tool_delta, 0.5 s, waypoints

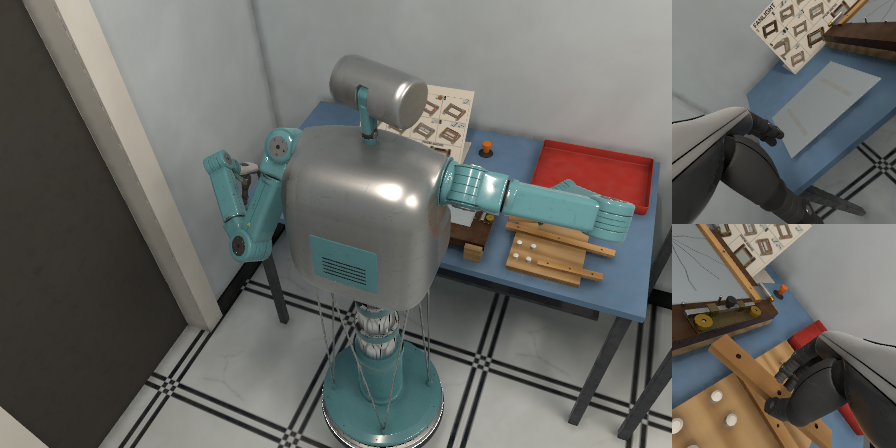R 514 1254 1185, 0 100 0, 13 0 99, 18, tips 15 31 124, 21 64 125, 3 64 126. L -388 1205 1349, 0 100 0, -43 0 -90, 96, tips 15 12 123, 21 -106 124, 4 -106 125. Base. Camera 1401, -7 72 69, 100 9 0

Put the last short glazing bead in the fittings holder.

R399454520501500532485t500520493i500487496m501491496
